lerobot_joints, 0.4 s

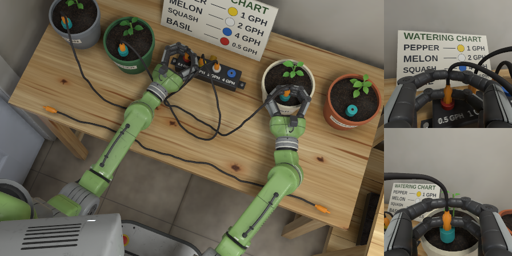R joints 18 -18 45 76 84 -42 32, 667 -243 974, 96 28 3, 28 -96 0, 0, tips 19 -9 129, 18 6 130, -18 10 128, -18 -14 130. L joints -10 3 13 75 75 -5 17, 716 66 878, 97 -24 1, -24 -97 0, 0, tips 18 8 128, 18 -7 130, -18 -12 128, -18 12 129. Torso joints 636. Base. Camera 102 -175 2226, 27 10 -96, 36 -93 0
{"right_j1.pos": 18.3, "right_j2.pos": -17.7, "right_j3.pos": 45.2, "right_j4.pos": 76.3, "right_j5.pos": 84.5, "right_j6.pos": -41.8, "right_j7.pos": 31.8, "right_grip.pos": 0, "right_thumb_x.pos": 18.9, "right_thumb_y.pos": -9.2, "right_thumb_z.pos": 128.6, "right_index_x.pos": 18.4, "right_index_y.pos": 6.4, "right_index_z.pos": 130.2, "right_middle_x.pos": -18.4, "right_middle_y.pos": 9.8, "right_middle_z.pos": 128.5, "right_ring_x.pos": -18.4, "right_ring_y.pos": -13.8, "right_ring_z.pos": 129.5, "left_j1.pos": -10.2, "left_j2.pos": 3.2, "left_j3.pos": 13.3, "left_j4.pos": 75.2, "left_j5.pos": 75.2, "left_j6.pos": -4.6, "left_j7.pos": 17.4, "left_grip.pos": 0, "left_thumb_x.pos": 18.4, "left_thumb_y.pos": 7.8, "left_thumb_z.pos": 128.2, "left_index_x.pos": 18.4, "left_index_y.pos": -7.1, "left_index_z.pos": 130.3, "left_middle_x.pos": -18.4, "left_middle_y.pos": -11.6, "left_middle_z.pos": 128.3, "left_ring_x.pos": -18.4, "left_ring_y.pos": 12.1, "left_ring_z.pos": 128.6, "t1.pos": 635.8, "forward.pos": 0.0, "left.pos": 0.0, "turn_left.pos": 0.0}

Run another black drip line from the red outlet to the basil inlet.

{"right_j1.pos": 18.0, "right_j2.pos": -17.9, "right_j3.pos": 45.2, "right_j4.pos": 76.3, "right_j5.pos": 84.2, "right_j6.pos": -41.5, "right_j7.pos": 31.8, "right_grip.pos": 0, "right_thumb_x.pos": 18.7, "right_thumb_y.pos": -11.8, "right_thumb_z.pos": 127.6, "right_index_x.pos": 18.4, "right_index_y.pos": 6.9, "right_index_z.pos": 125.7, "right_middle_x.pos": -18.4, "right_middle_y.pos": 9.4, "right_middle_z.pos": 126.0, "right_ring_x.pos": -18.4, "right_ring_y.pos": -9.8, "right_ring_z.pos": 126.0, "left_j1.pos": -10.3, "left_j2.pos": 3.7, "left_j3.pos": 12.1, "left_j4.pos": 76.0, "left_j5.pos": 75.7, "left_j6.pos": -4.5, "left_j7.pos": 16.8, "left_grip.pos": 0, "left_thumb_x.pos": 18.4, "left_thumb_y.pos": 9.3, "left_thumb_z.pos": 127.7, "left_index_x.pos": 18.4, "left_index_y.pos": -5.1, "left_index_z.pos": 125.8, "left_middle_x.pos": -18.4, "left_middle_y.pos": -7.2, "left_middle_z.pos": 125.8, "left_ring_x.pos": -18.4, "left_ring_y.pos": 7.6, "left_ring_z.pos": 126.1, "t1.pos": 635.7, "forward.pos": 0.0, "left.pos": -0.1, "turn_left.pos": 0.0}
